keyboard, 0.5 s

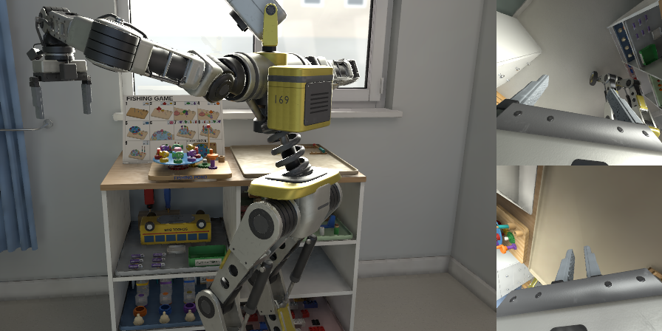R 160 339 1889, -46 87 -17, 58 44 69, 19. L -444 137 1066, 0 100 0, 63 0 78, 110. Base. Camera 1197, 0 24 97, 100 -1 0

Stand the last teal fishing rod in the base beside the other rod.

R> d122 f15 w74 i5 e28 l27
